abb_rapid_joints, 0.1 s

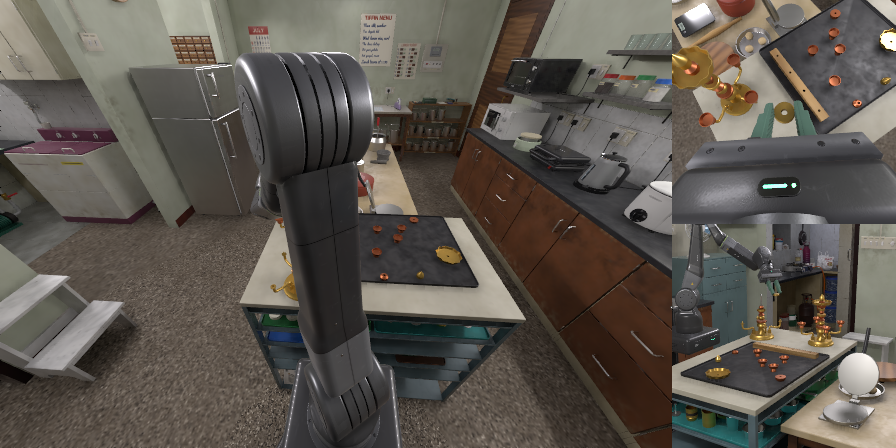R joints -35 19 105 -53 49 -82, 537 120 263, 59 -33 -74, -49 -87 0, 29. Torso joints 505. Base. Camera -83 7 679, 79 6 -61, 7 -100 0
MoveAbsJ [-34.7,19.1,104.9,-53.5,48.6,-81.9], vmax, fine, tool0;
g_MoveTo 28.5;
Set_torso [504.8];
Set_base [0.0,0.0,0.0];

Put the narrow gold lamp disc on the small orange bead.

MoveAbsJ [-41.8,14.6,107.7,-51.0,54.4,-79.2], vmax, fine, tool0;
g_MoveTo 0.0;
